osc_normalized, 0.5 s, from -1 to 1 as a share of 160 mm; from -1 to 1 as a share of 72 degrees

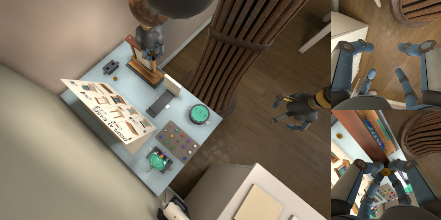R 284 -409 1056, 0 0 -100, 16 99 0, 22, tips 0 -21 178, 21 -1 179, 0 21 178, -20 0 178. L 347 308 974, 0 0 -100, -71 -71 0, 90, tips 0 55 179, 55 0 179, 0 -55 179, -54 0 179. Base. Camera 745 -161 1740, -28 -11 -95, -34 94 -1

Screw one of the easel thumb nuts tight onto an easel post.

[0.003, 0.001, 0.000, -0.002, 0.001, -0.271, 0.93, 0.000, 0.000, 0.000, 0.000, 0.000, 0.000, 0.000, 0.000, 0.000, 0.000, 0.000, 0.000, 0.000, 0.003, -0.001, 0.000, 0.000, 0.000, 0.08, 0.000, 0.000, 0.000, 0.000, 0.000, 0.000, 0.000, 0.000, 0.000, 0.000, 0.000, 0.000, 0.000, 0.000, 0.000]
